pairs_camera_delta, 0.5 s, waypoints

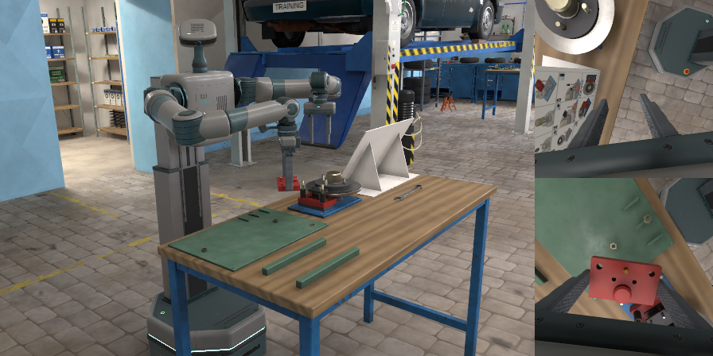R 72 12 1773, 3 96 26, -4 -26 96, 120. L 226 -159 2177, 3 96 27, -95 -5 31, 60. Base. Camera 621, -3 -96 -27

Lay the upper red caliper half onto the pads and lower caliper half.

R: position x=+104 y=-39 z=+99 rotation rx=-1.1 ry=-39.1 rz=-11.1 grip=-10 | L: position x=+0 y=+0 z=+0 rotation rx=-0.1 ry=+0.0 rz=+0.0
